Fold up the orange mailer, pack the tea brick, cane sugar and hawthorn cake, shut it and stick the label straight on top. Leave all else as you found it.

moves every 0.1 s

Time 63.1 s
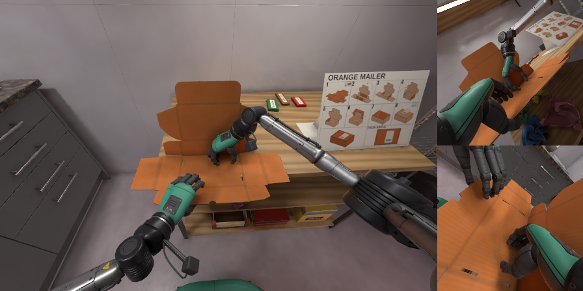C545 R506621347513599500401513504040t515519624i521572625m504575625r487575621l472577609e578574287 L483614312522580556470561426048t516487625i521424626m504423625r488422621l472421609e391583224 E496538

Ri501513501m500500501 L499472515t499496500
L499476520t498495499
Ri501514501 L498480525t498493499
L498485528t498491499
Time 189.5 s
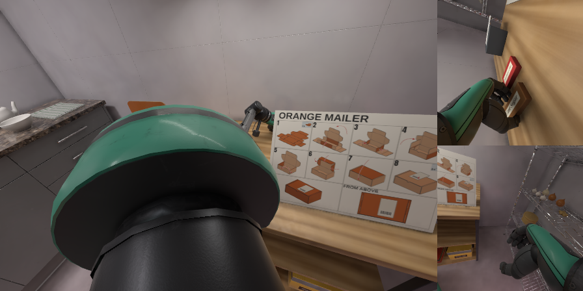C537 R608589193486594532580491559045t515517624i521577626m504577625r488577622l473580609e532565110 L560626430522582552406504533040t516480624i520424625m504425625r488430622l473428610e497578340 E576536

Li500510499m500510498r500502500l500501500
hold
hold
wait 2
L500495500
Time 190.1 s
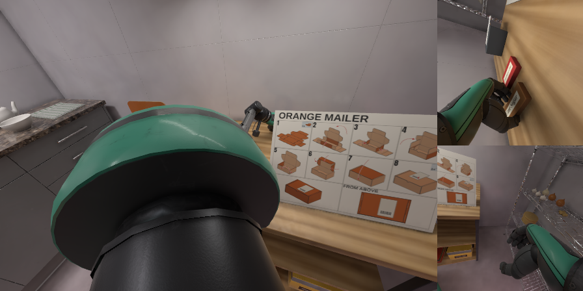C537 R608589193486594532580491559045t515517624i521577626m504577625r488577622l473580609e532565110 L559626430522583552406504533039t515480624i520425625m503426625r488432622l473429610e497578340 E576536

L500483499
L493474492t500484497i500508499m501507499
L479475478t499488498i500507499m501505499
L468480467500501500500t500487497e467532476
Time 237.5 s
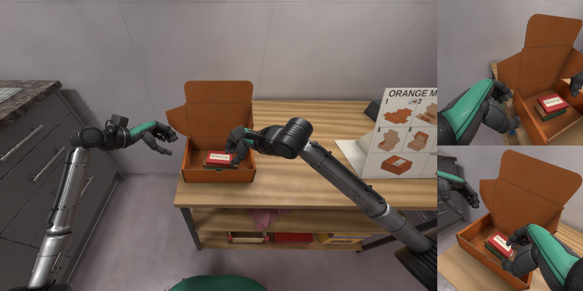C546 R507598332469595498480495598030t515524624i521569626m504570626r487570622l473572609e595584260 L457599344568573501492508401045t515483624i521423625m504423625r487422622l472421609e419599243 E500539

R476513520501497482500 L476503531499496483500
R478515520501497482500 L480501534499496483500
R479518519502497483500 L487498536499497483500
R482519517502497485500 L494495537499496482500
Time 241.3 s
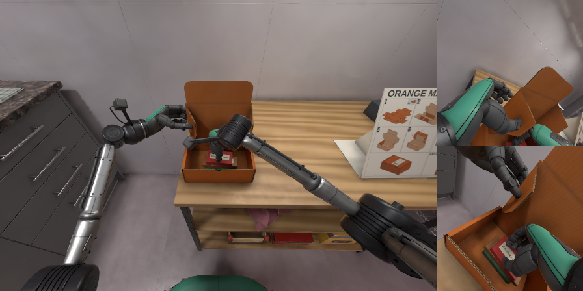C546 R497609342500600500473499596025t515527623i521567625m504567624r487570622l473572609e576583277 L474584359597524508507505400048t516487624i521423625m504423625r487422622l472421609e428600251 E500539

L504500499t500495500i500504500m500505500r500505500l500505500
Rt501502500 L508498495t499494500
L510495497i500504500m500505500r500506500l500505500
L510492502t501500500i500504500m500505500r500506500l500505500
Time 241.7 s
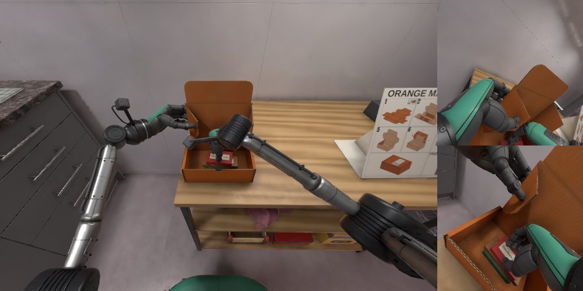C546 R497609343500600500473499596025t515527623i521567625m504567624r487570622l473572609e576583277 L477582357597524508507505400039t514482624i521427625m504428625r487428622l472426609e429600250 E500539

Ri500500501m500501500 L509493506t501501500i500504500m500505500r500506500l500505500
L509497507i500504500m500505500r500506500l500505500e498497506
L508501507t501500500i500504500m500505500r500506500l500505500e494497505
Rt501502500i500501500 L506502507i500504500m500505500r500506500l500505500e494497504
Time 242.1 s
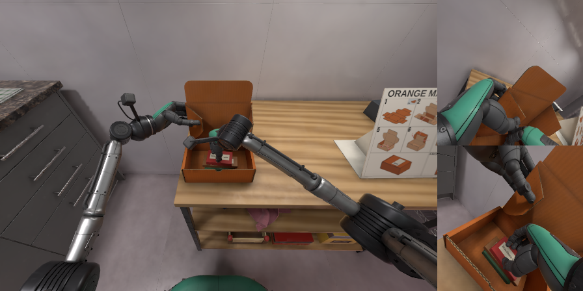C546 R497609343499600501473499596026t515527623i521566625m504568624r487570622l473572609e576583277 L480580359597524508507505400036t514483624i521431625m504433625r487435622l472432609e428599252 E500539

Rt501501500 L506501506i500504500m500505500r500506500l500505500e497498504
L505501506i501504500m500505500r500506500l500505500e500498504
Rm500500501 L503502505i501504500m500505500r500506499l500505500
Rt501503500i500499500 Li500504500m500505500r500501499l500505500
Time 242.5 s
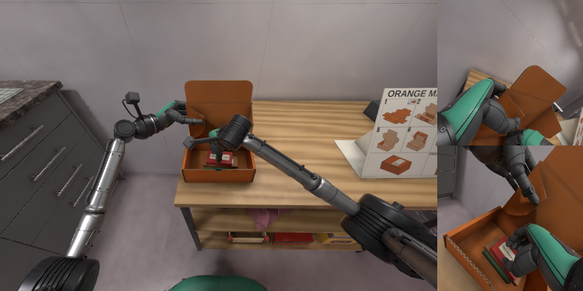C546 R497610343499600501473499596026t515527623i521566624m504568624r487570622l473572609e576583277 L482580360597524508507505400031t514484624i521437625m504440626r487442622l472439609e427599254 E500539

Rt501505500m500499500 L501501502i500504500m500506500l500505500
Li500504500m500503500l500505500
L501503502i500505500m500500499r500499500l500505500
Rt501504500 L500505502i500505500l500505500
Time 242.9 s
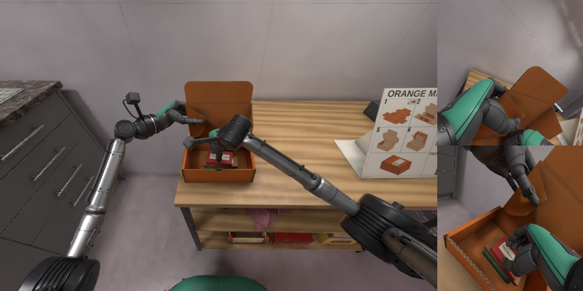C546 R497610343500600501473499596025t515527623i521567625m504567624r487570622l473572609e576583277 L482581361597524508507505400028t514485624i521441625m504443626r487441621l472444609e427599254 E500539

Rt501503500 L500505502i500505500l501500500
Rt500502500i500499500m500501500 L500504502i500505500
Rt500501500i500500501 Lt500493500i500501500l500501500
Lt501478497i499507497m500504499r500501500l499501500
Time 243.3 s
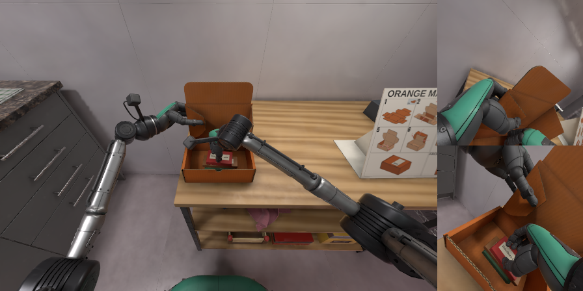C546 R497609343499600501473499596025t515527623i521566625m504568624r487570622l473572609e576583277 L482582360597524508507505400025t515483625i521444626m504442625r487440621l473445610e427599254 E500539

Lt502465491i499514493m500507497r501503499
Ri500501500 Lt503462487i498519490m501509496r501504499l501503499
Rt500501500 Lt502476490i498518490l500502499
Rt500500501i500502500m500500501 Lt502475490i496523489m501510497r500502499
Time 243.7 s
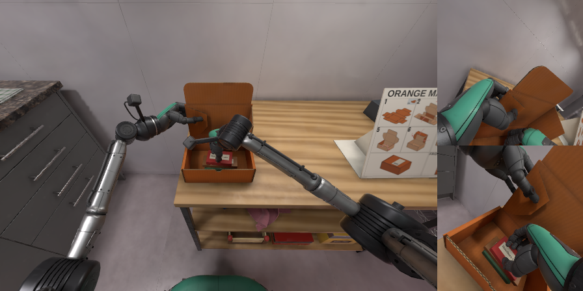C546 R497609342499600501473499596026t515527623i521567625m504568624r487570622l473572609e576583277 L482582360597524508507505400004t517467622i524448624m505447623r488444620l473446609e427599253 E500539

Rt500501501 Lr500502500
R502511500i500501501 Lt502473489i495524489m500510496l501501500
R502501500t500498501i500503501m500502501r500502500l499502500 L500503502t503471488i496524489m500510496r500501500
R501491500t500493501i500507501m500506501r500505500l499505500 L500505502
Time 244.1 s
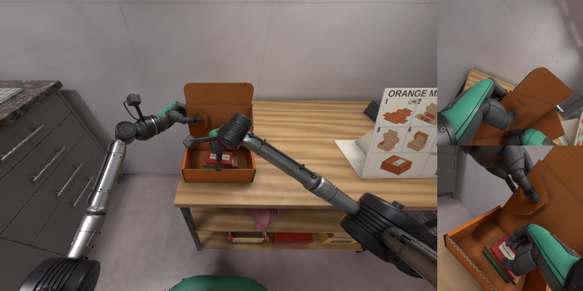C546 R498609342500600500473501596027t515527624i521568625m504569625r487571622l473573609e576583277 L482582360597524508507505400003t516468623i522450625m505449624r488446620l473447609e428599253 E500539

R501485500t500490500i500509500m500508500r500506500l500506500 Lm500509496r500502500l500501500
R500481499t500492500r500505500l500505500
R500469499501501500500
R499456500501502500500
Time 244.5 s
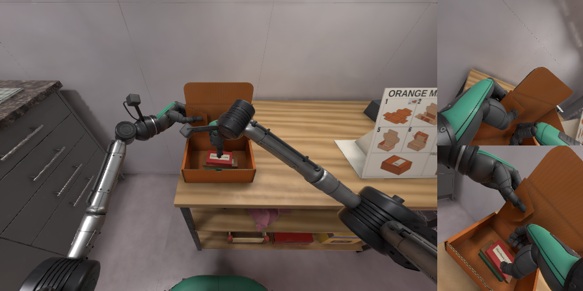C546 R498597342500600501475499597044t515518624i521576625m504576625r487577622l473579609e575581279 L482582361597524509508505400003t516468623i522450625m504450624r488448620l473448609e427599253 E500539

R499450500 Lr500502499
R499450499501502500500
R499450498e491479518
R499450498501502500500e490477519
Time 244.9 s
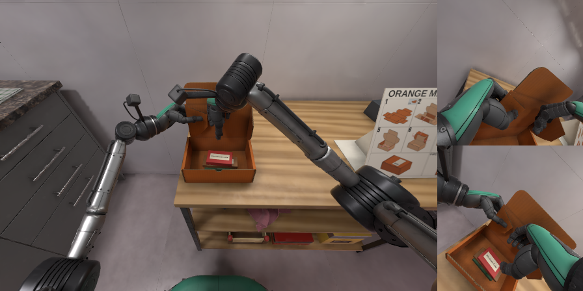C546 R497575341500600502477498597044t515518624i521576625m504577625r487577622l472579609e571573286 L482582361597524509508505400003t516468623i522450625m504450624r488448620l473448609e428599253 E500539

R499450499e488476518
R499451502500502500500 Lt502470487i497523487m501509494r500501500
R499452510501502500500e491465518
R499455518501502500500e497458517
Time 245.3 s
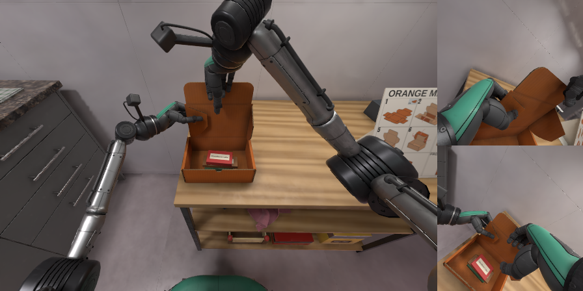C546 R497554344500600504480496598044t515518624i521576625m504577625r487577622l472579609e566561294 L482582361597523509507505400003t516469623i521451625m505450624r488449620l473448609e428599253 E500539

R500462529501502500500e500456514
R499471538e496461511
R495482544499501501500e493463509
R490493546498500500500e489463507
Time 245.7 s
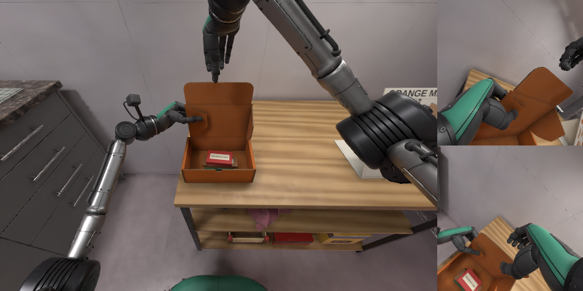C546 R495543360500600502482498598044t515518624i521576625m504577625r487577622l472579609e564543299 L482582360597523509508505400003t516469623i521451625m505450624r488449620l473448609e428599253 E500539

R489503546497500500500e480472505
R488513542497500500500e475485502
R490528530497500500500 Lt501470488m500510495r500502499
R493536517498500500500
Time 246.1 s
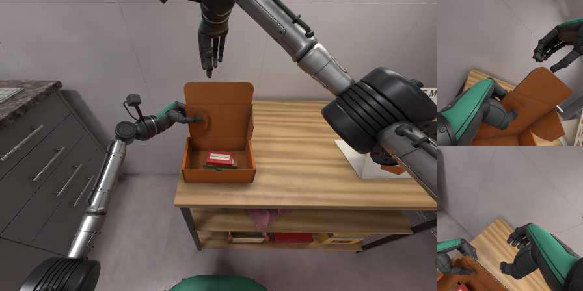C546 R491551374501600496482504598044t515518624i521576625m504577625r487577622l472579609e554535301 L482582361597523508507505400003t516469623i521451625m506450624r488449620l473448609e428599253 E500539

R497526507
R499510502
hold
hold
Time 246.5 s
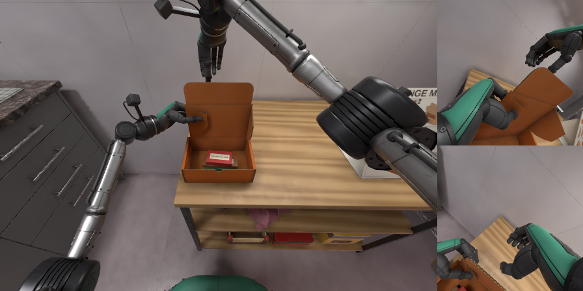C546 R490555375501600497482503598044t515518624i521576625m504577625r487577622l472579609e553538300 L482582361597524508507505400003t516469624i521451625m507450624r488449620l473448609e428599253 E500539

hold
Li498522488m498510493
R501501500
hold
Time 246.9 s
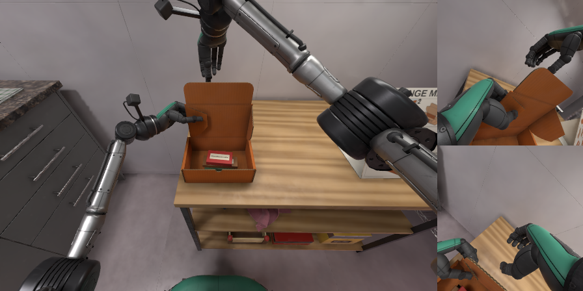C546 R490555375501600497482503598044t515518624i521576625m504577625r487577622l472579609e554538300 L482582361597523508507505400003t515469623i521451625m502450624r488449620l473448609e428599253 E500539

Lm503509495
hold
hold
R500500498
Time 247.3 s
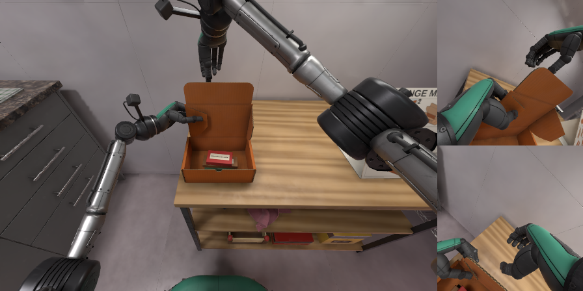C546 R490555375501600497482503598044t515518624i521576625m504577625r487577622l472579609e554538300 L482582360597523508507505400003t516469623i521451625m505450624r488449620l473448609e428599253 E500539

R500499490499501500500 Lm500510494
R500499481500502500500
R500500475501502500500
R500503475502501500500 Lm497511493
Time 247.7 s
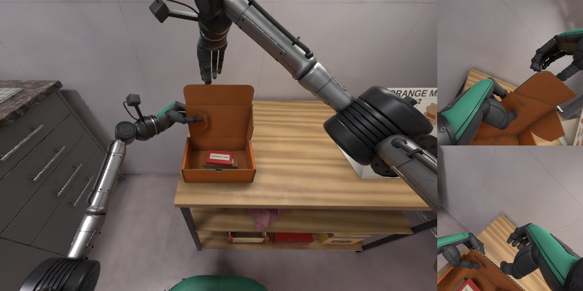C546 R490555368500600498484502599043t515519624i521576625m504577625r487577622l472579609e558541300 L482582360597523508507505400003t516469624i521451625m508450624r488449620l473448609e428599253 E500539

R500509478499500500500
R500514481495500499500t501497500 Lt501469487i498520489l500501500
R499520485492500499500t501495501e505502499
R499524489491500499500t501492501e505498500 Lt503467486i498518490m499509494
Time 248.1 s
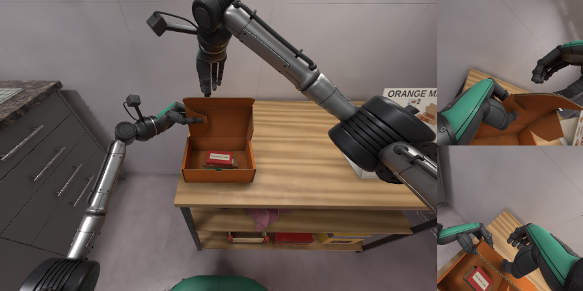C546 R490560359501600492484508598038t515523623i521576625m504577625r487577622l472579609e561544300 L482582360597524508507505400004t514471624i521453624m506451623r488449620l473448609e427599253 E500539

R501525493489500499500t501491501e501501500
R502526497487500499500t501490501e496506500
R502526500486500500500t500490501e493506500 Li498517491m501507496r501502499l500502499
R503524502486501502500
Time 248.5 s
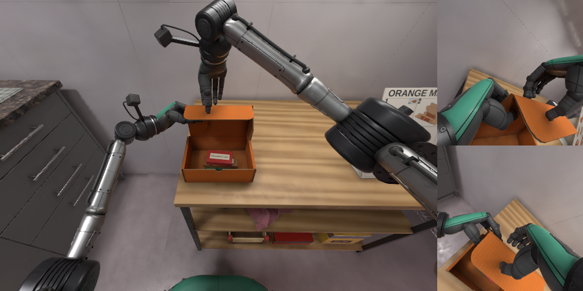C546 R491568356501597476485524596044t516517624i521576625m504577625r487577622l472579609e560545300 L482581360597524508507505400004t514471624i521453624m503451623r488449620l473448609e427599253 E500539

R503516503491501502500t499493501
Rt499498500
Rt499501500
R500502501500500500500t499503500 Lt503468487i498519490m501509495l501501500
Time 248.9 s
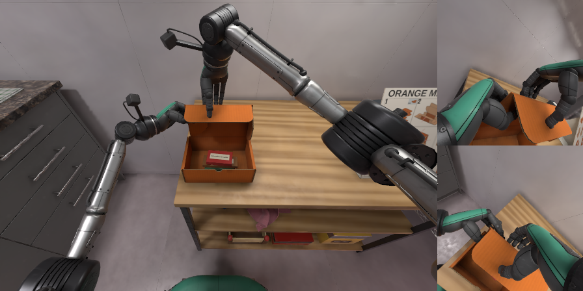C546 R491572356500595468485532594051t515510625i521576625m504577625r487577622l472579609e559546300 L482582360597523508507505400004t515470624i521452625m503451624r488449620l472449609e427599253 E500539

Rt500505500
Rt500506500 L500504501t501483495i499510496m501504498r500501500
Rt500507500 L500502502499500500500t500499500i499500500m501501500r500499500l499500500
Rt500507500 L500501502t500501500i500499500m501499500l499499500
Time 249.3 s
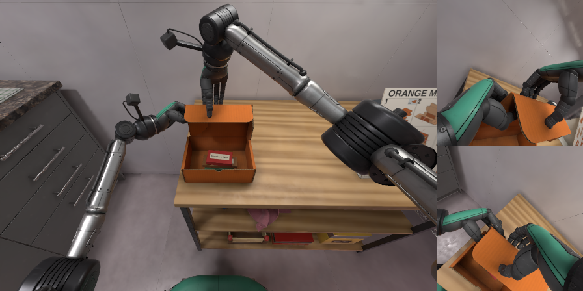C546 R491572356500595467485532594049t515512625i521576625m504577625r487577622l472579609e559546299 L482581360597523508507505400005t515471624i521451625m503450624r488449620l473448609e427599253 E500539

Rt500505500i500499500m500499500 L500501501500500500500t500501499i500497500m500498499r500498500l500498500
R500501501t500509499i500496500m500498500r500494500l500494500 L499505499t500501499i500497500m500497499r500497500l500497500
Rt500508499 L497510497t500502500m500497500r500497500l500496500
L496511497t500507500i500492499m499486501r500493500l500491500
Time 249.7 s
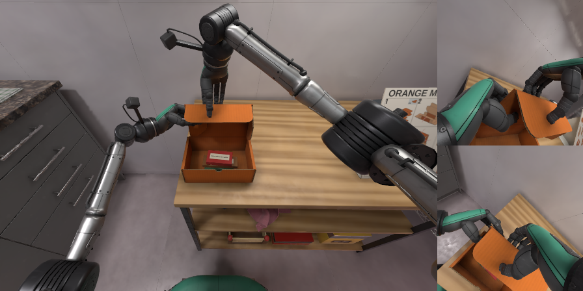C546 R491572356500595467485532594046t515515625i521576625m504575625r487572622l472574609e559546299 L481584360597523508507505400013t515474624i521447626m503446624r488445620l472445609e427599252 E500539

L495506497t500512501i500479499m501484501r500489501l499483500
L492501497t500518500i500472498m501478500r500484501l500479500
L489499496t500516500i500480500m502485501
Rt500505500 L485500496t500511499i500493501m501492501r499488501l501490500
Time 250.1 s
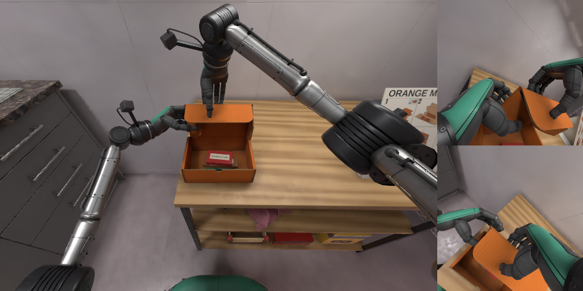C546 R491572356500595468486532594045t515515625i521576625m504575625r487571622l473573609e559546299 L477585358597523508507505400055t515493624i521421624m504424625r488429621l472424609e426599250 E500539

Rt500503500i500498500 L481500497r499492501
Rt500502500m500501500 L476500497499500500500t500496500
Rt500502500i500499500 L472500498t500493501
Rt500502500 L470500498t500492501
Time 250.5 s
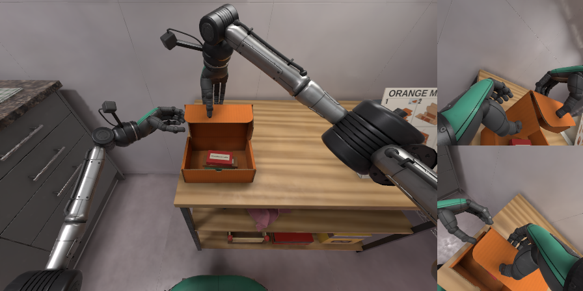C546 R491572356500595468485532594047t515514625i521575626m504575625r487571622l473573609e559546299 L466585357597524508507505400052t515490624i521423625m504423625r487423622l473421609e421599248 E500539

Rt500502500 L468500498t500493501
Rt500502500i499500500 L474500498t500494500
L487500500
L497500500
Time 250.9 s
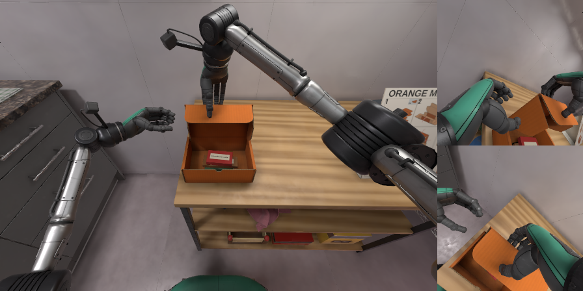C546 R491572356500595468485532594048t515513625i521575626m504576625r487571622l473573609e559546299 L458585356597523508507505400046t515484624i521423625m504423625r487423622l473421609e418598247 E500539

Rt500505500i500499500
Rt500506499i500498499m500499499
Rt500507499m500499500
Rt500506499
L501500499
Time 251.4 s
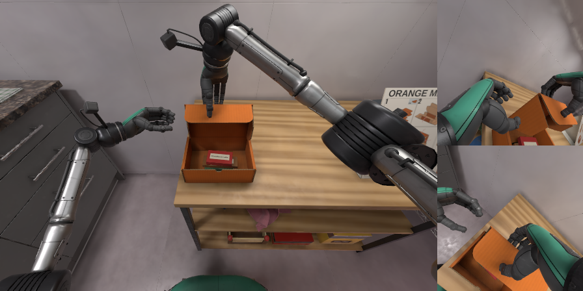C546 R491572356500595467485532594046t515514624i521575625m504575625r487571622l473573609e559546299 L458585356597524508507505400045t515484624i521423625m504423625r487423622l473421609e418597247 E500539

hold
Rt500504500
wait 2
Rt500503500 L504504496501498508500
L508508491502497515500
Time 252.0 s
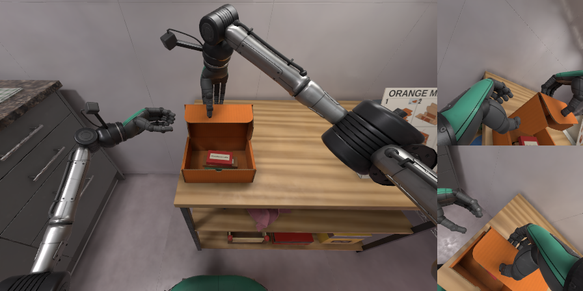C547 R491572356500595467486532594046t515514624i521575625m504575625r487571622l473573609e559546299 L459586355596528509508505400045t515484624i521423625m504423625r487423622l473421609e417598246 E500539

L510510489502496518500
Rt500504500 L511511490501496518500
L511511490501496518500
L511511490502496518500
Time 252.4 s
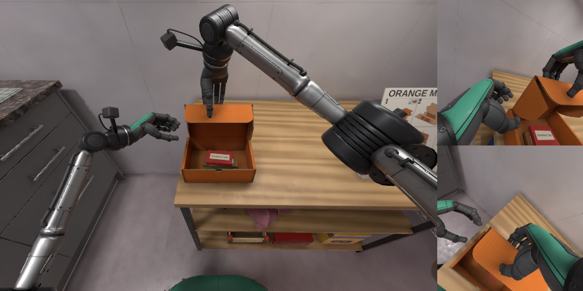C546 R491572356500595467485532594046t515514624i521575625m504575625r487571622l473573609e559546299 L462590351586549514511509401045t515484624i521423625m504423625r487423622l473421609e413597241 E500539

L511511490502496518500
L511511490502496518500
L512511490502497518500
L511510491501497517500
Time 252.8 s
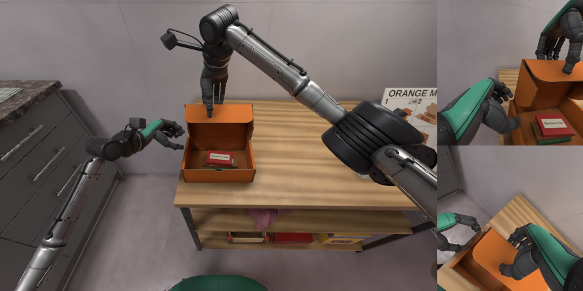C546 R491572356500595467485532594046t515514625i521575625m504575625r487571622l473573609e559546299 L467597347566572521514516402045t515484624i521423625m504423625r487423622l473421609e413598238 E500539

L508509494501498511500
L505508498
L502508500
Ri500499501 L501508500
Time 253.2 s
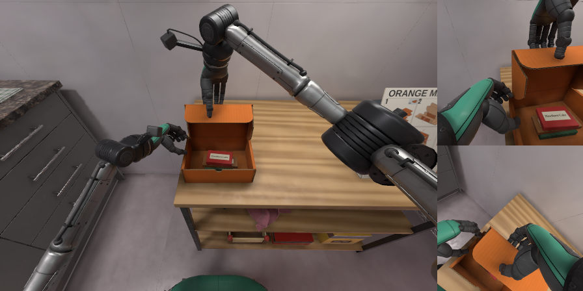C546 R491572356500595467485532594046t515514625i521575625m504575625r487571622l473573609e559546299 L469600345558578523514518403045t515484624i521423625m504423625r487423622l473421609e415599237 E500539

L500508500
L500510500
Rt501503500m500501500
Rt500502500i500499500 Lt495501500
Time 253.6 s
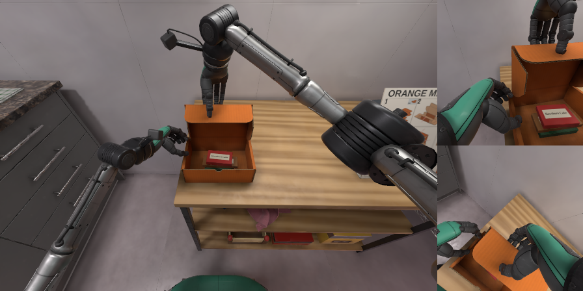C546 R491572356500595468485532594047t515514625i521575626m504575625r487571622l473573609e559546299 L469603345559578523514518403044t519482624i521423625m504423625r487423622l473421609e415599237 E500539

L500505501t494501500
Rt500501500 Lt493502500
R500501500501500500500i500500499 Lt492502500
R501502493507499500500 L500507501t491502500
R503503485513498500500t500503500 L500508501t490502500
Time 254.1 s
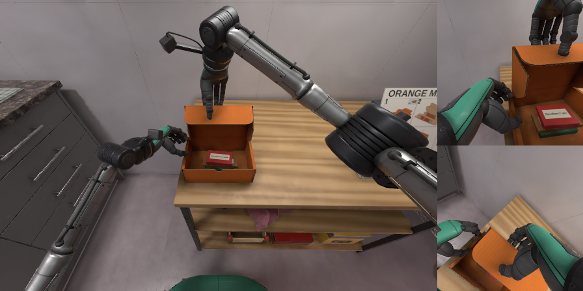C546 R492572354500597474484525595048t516513625i521575625m504576625r487571622l473573609e561547299 L469603346559577523514518403044t519483624i521423625m504423625r487423622l473421609e415599237 E500539

R504504481516498500500t500508499i500498500m500499500r500506500l500506500
R503506480516498500500t499511499i500496500m500498500 Lt489502500
R502509481515497500500i500495500m500497500r500498500l500498500 Lt488503500
R501512482515497500500t499507499r500494500l500494500 Lt487503500
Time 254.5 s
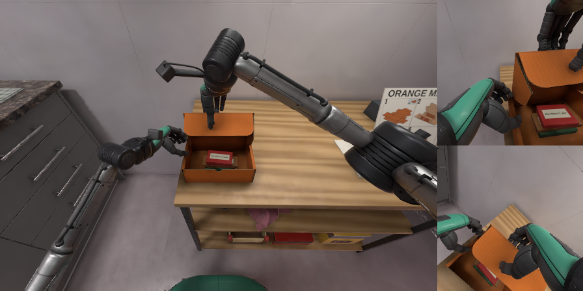C546 R492574347500600498481502598042t516518624i521576625m504574625r487573622l473575609e572554296 L469602346559577523514518403044t519482624i521423625m504423625r487423622l473421609e415599237 E500539

R500514482516498500500t499504500l500493500 Lt486503500
R500516483516498499500t499502500i500496500
R500517484515498499500t499501500i500497500 Lt486503499
R500519486515498499500t499501500i500499500m500501500 Lt485504499
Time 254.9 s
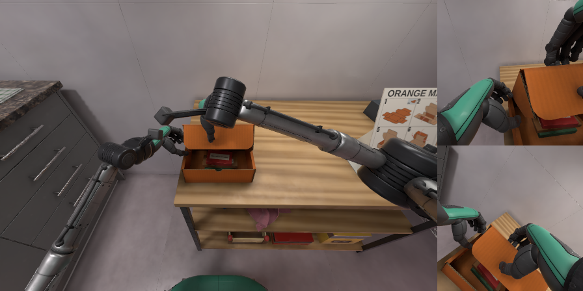C546 R492579340500598522478479595042t517517625i521574626m504573625r487569622l473571609e579559292 L469602346559577523514518403044t517482625i521423625m504423625r487423622l473421609e415599237 E500539

R500521487515497499500t498501500e513509490
R500522488515497499500t498501500 Lt485504499
R499524490516497499500 Lt485504499
R499526492515497498500t498501500 Lt484505499
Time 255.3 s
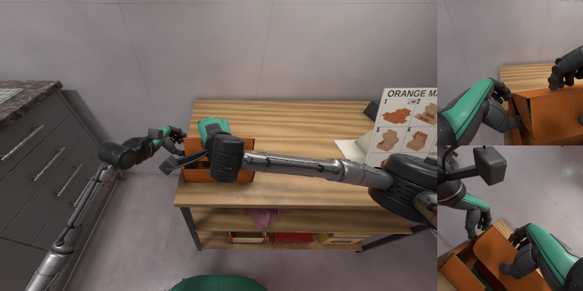C546 R492587335500591541474460588043t516516625i521574625m504574625r487569622l473570609e584564288 L469602346559577523515517403043t517482625i520424625m504423625r487423622l473421609e415599237 E500539

R500519497509498499500
Lt483505498i501499500
R500504503t499501500 Lt483506498i502499500
hold
R500504502501500499500 Lt482506498i502498500
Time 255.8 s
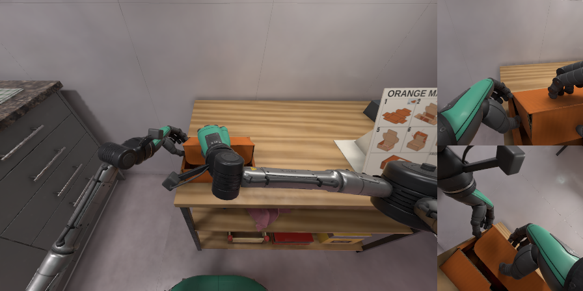C546 R492591334499587548472453584044t516515625i521574625m504574625r487569622l473570609e585566286 L469602346559577523515517403043t517482624i520424625m504423625r487423622l473421609e415599237 E500539

R500510500506499499500
R500517498511499498500 Lt481506498
R500520497514499498500e502509494 Lt481506498
R500520498514498498500e501508494
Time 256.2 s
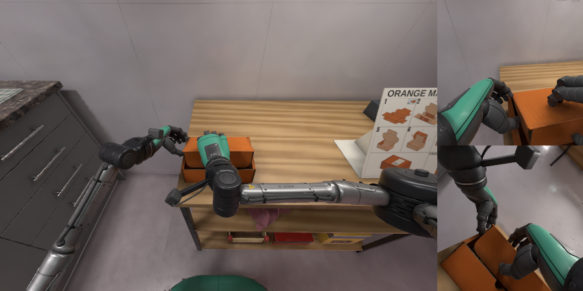C546 R491595332500580560470443576045t517514625i521574625m504574625r487569622l473570609e585569284 L469602346559577523515517403044t515482624i522423625m504423625r487423622l473421609e415599237 E500539

R500514500509499499500e501505496 Lt482506498i499501500
hold
hold
R504502499493499501500
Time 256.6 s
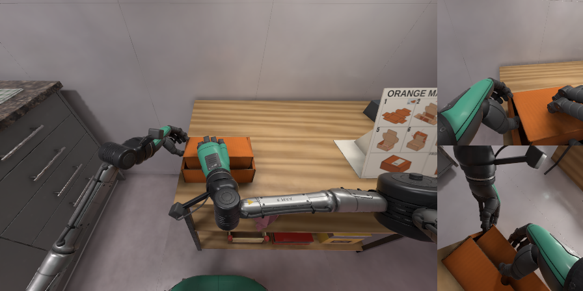C546 R491598332500575566469437571045t517514625i521574625m504574625r487569622l473570609e585570283 L469602346559577523515518403044t515482624i521423625m504423625r487423622l473421609e415599237 E500539

R508501495486499503500 Lt482507498
R511500492483499503500
R511500491483498503500
R510499491483498503500t499501500i500499500m500502500r500508500l500508500
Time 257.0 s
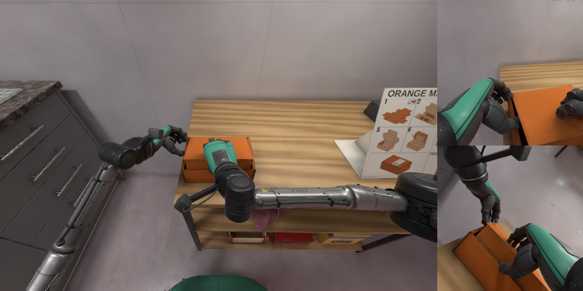C546 R495598327495588548470453583045t515516625i521577626m504575625r487569622l473570609e591568281 L469602346560577523515517403045t515483624i521424625m504423625r487423622l473421609e415599237 E500539

R509499491483499503500e514489497
R507501493483499501500t500501500l500507500e509489501
R504504496483499499500e503491504
R501507499482500497500i500497499
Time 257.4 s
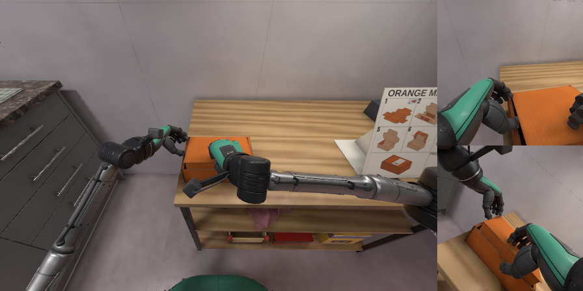C546 R498598324492596528470471591047t515517625i521579626m504579626r487577622l473578609e595563281 L469602346559577523515517403044t515483624i521424625m504423625r487423622l473421609e415599237 E500539

R499509500483500495500i500496499m500496499
R499512499489500496500i500495499 Lt483507498
R500516499m501494500 L497508501
R500519498i501493500m501493500 L497499500
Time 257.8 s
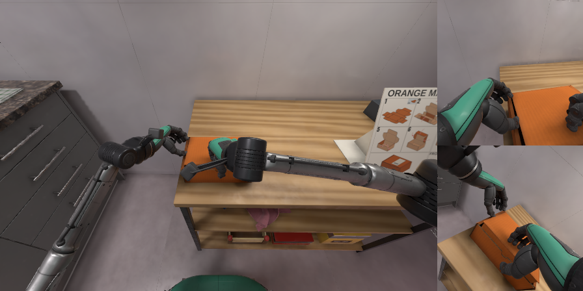C546 R498599324495599513469486594048t515517625i521579625m504580625r487577622l473579609e593562283 L469602346559577523515517403044t515483624i521424625m504423625r487423622l473421609e415599237 E500539

R500521498m501492500 L497489501
Ri500493500 L497484501t486507499
R502519498m500493501 L495482501501501501500t490504499
R504511496497501497500m499495501 L489482500502505505500t495500499
